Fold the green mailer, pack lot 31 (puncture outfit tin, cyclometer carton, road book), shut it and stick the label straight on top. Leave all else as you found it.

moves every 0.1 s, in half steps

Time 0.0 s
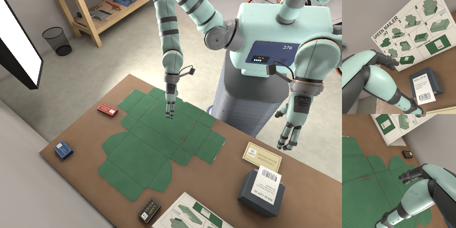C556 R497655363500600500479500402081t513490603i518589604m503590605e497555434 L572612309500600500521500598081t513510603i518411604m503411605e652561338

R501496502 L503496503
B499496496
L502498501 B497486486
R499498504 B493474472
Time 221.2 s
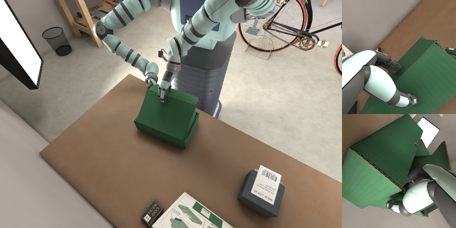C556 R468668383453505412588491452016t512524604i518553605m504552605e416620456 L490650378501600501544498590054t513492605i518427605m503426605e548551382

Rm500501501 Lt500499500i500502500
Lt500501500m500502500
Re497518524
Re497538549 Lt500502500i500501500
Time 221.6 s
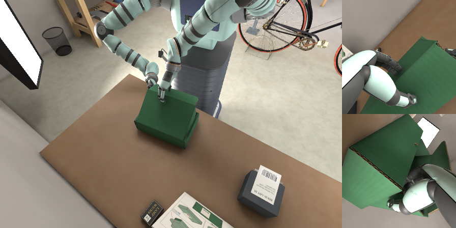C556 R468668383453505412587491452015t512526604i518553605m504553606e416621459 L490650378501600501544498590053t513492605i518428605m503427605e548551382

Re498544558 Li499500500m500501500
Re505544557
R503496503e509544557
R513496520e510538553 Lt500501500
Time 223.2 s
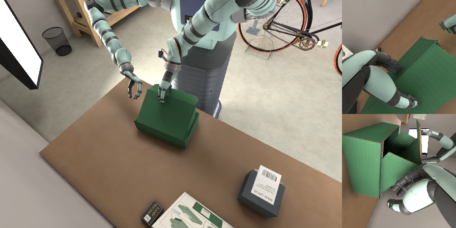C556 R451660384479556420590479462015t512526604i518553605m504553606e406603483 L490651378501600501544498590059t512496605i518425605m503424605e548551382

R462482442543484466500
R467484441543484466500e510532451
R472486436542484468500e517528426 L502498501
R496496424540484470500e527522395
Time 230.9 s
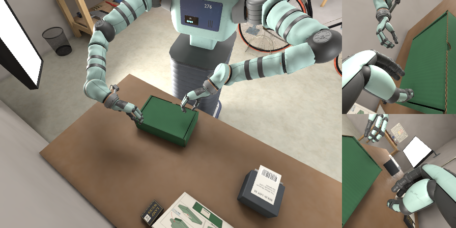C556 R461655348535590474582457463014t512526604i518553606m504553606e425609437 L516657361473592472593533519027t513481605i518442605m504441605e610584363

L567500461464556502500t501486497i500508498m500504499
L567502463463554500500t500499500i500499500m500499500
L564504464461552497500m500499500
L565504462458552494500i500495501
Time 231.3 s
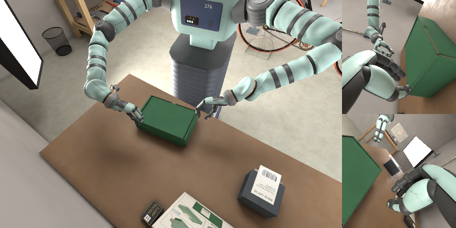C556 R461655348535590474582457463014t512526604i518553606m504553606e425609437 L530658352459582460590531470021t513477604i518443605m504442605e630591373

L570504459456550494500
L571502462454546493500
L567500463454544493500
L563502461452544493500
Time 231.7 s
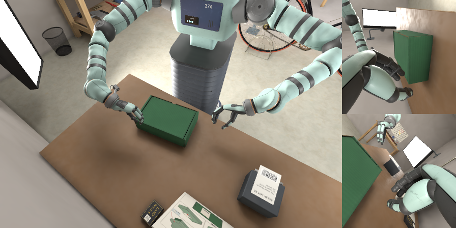C556 R461655348535590474582457463014t512526604i518553606m504553606e425609437 L546659342447569451573508433026t513480605i518442605m504441605e641601383

L563502461450542492500
L565502462447540489500
L565502462445538489500
L565502462445534489500
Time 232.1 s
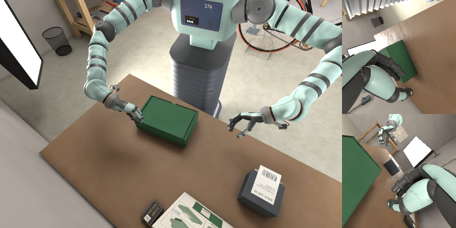C556 R461655348535590474582457463014t512526604i518553606m504553606e425609436 L560659332435552445548473417026t513480605i518442605m504441605e645601386

L565502462443532488500
L565502462442530486500
L565502460442526486500
L563502460441524488500
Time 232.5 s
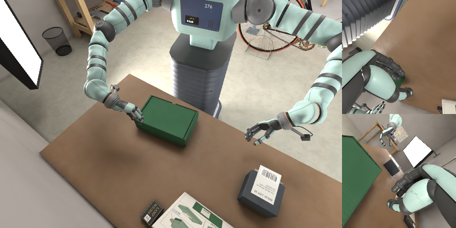C556 R461655348535590474582457463014t512526604i518553606m504553606e425609436 L574660323426534442525435429026t513480605i518442605m504441605e647599389

L563502461439522487500
L565502462437520487500
L565502460437516487500
L563504460435512486500
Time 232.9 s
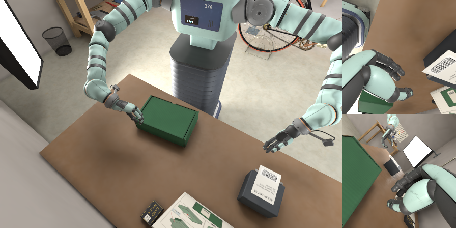C556 R461655348535590474582457463014t512526604i518553606m504553606e425609436 L589661314419515443508407464026t513480605i518442605m504441605e651601393

L557510460437510489500
L533542464455508491500
L506568471472504494500
L492548483486500498500
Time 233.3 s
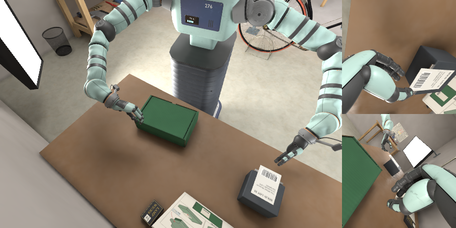C556 R461655348535590474582457463014t512526604i518553606m504553606e425609436 L597669305416501446500400498026t513480605i518442605m504441605e649615395

L493514496
L497498503
L498496506500500500500
hold
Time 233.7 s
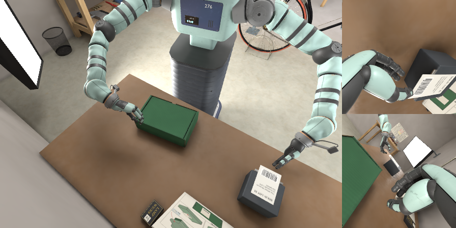C556 R461655348535590474582457463014t512526604i518553606m504553606e425609437 L596672305416500446500400500026t513480605i518442605m504441605e648617395

hold
hold
hold
L495494503
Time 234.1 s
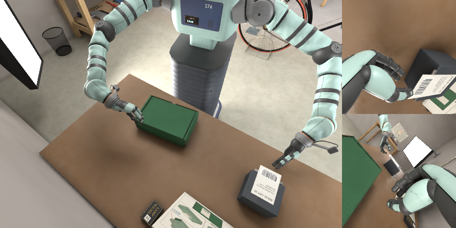C556 R461655348535590474582457463014t512526604i518553606m504553606e425609436 L596672304416500446500400500026t513480605i518442605m504441605e648618395

L495494503
hold
hold
L479496488
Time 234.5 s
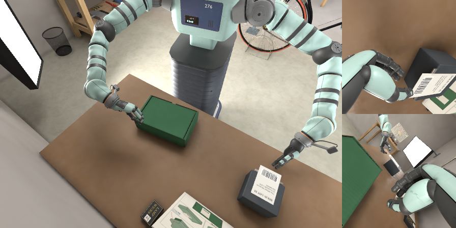C556 R461655348535590474582457463014t512526604i518553606m504553606e425609436 L595671304416500446500400500026t513480605i518442605m504441605e648617395

L460496472
L450496470
L454496473
L473496486
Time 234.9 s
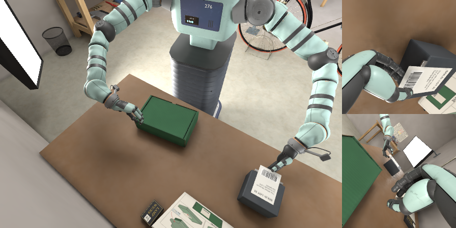C556 R461655348535590474582457463014t512526604i518553606m504553606e425609436 L586672298416500446500400500026t513480605i518442605m504441605e641620388

L492494498
hold
R501496504
hold
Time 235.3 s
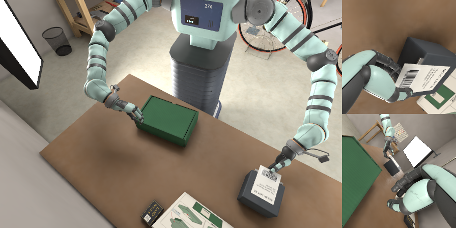C556 R462655348535590474582457463014t512526604i518553606m504553606e425609437 L585671297416500446500400500026t513480605i518442605m504441605e641620388

hold
Lt500494500i500504500m500505500
L499496504
Lt500494500i500505500m500505500
Lt500495500i500505500m500505500
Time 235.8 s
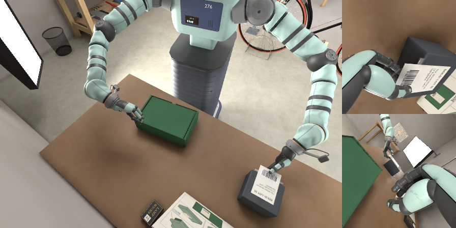C556 R462655348535590474582457463014t512526604i518553606m504553606e425609437 L585671297416500446500400500015t513474605i518446605m504446605e641620388

Lt500495500i500505500m500505500
Lt500495500i500505500m500505500
Lt500495500i500505500m500505500
Lt500495500i500505500m500505500
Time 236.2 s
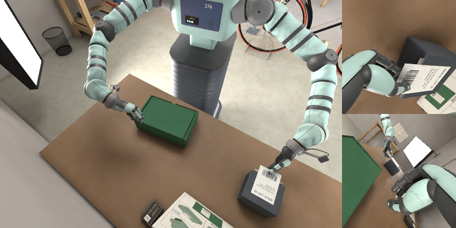C556 R461655348535590474582457463014t512526604i518553606m504553606e425609437 L585671297416500446500400500004t513468605i518452605m504452605e641620388

Lt500495500i500505500m500505500
Lt500495500i500505500m500505500
Lt500495498i500503499m500502499
Lt501488495i499506497m500503498
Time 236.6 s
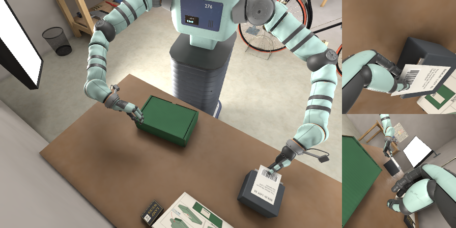C556 R462655348535590474583457463014t512526604i518553606m504553606e425609437 L585671297416500446500400500000t513466605i518456605m504455606e641620388

Lt502481491i499510494m500505496
Lt502480490i499511494m500507496
Lt502481491i499512494
L496486499505502495500t502482492i499512495
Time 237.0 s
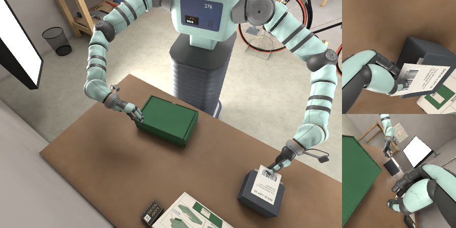C556 R461655348535590474582457463014t512526604i518553606m504553606e425609437 L585671297416501446500400499000t513464604i516456604m503456605e641620388

L492466492518502488500
L486450484525500486500
L483440479523500486500
L481440478520500487500
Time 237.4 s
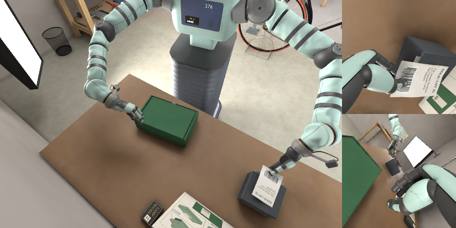C556 R462655348535590474583457463014t512526604i518553606m504553606e425609437 L583664293416519449489402482000t513461603i515451606m503455605e638609381

L483442479518500488500t502486494i502517493
L486440484513500491500
L491436489510500493500t501488494i501522490
L496444499508500494500
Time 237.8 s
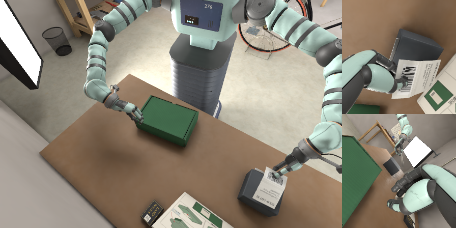C556 R461655348535590474582457463014t512526604i518553606m504553606e425609437 L580652290418530451482406472000t513462604i518454605m503455605e633602375

L501448504t500485493i498516492m501508496
L502460507
L501480504
hold
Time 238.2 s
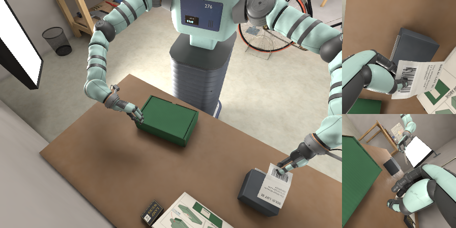C556 R462655348535590474582457463014t512526604i518553606m504553606e425609437 L581646290418531451482406471000t513462604i518455605m502456605e634597375

hold
hold
B496500499
B485501497
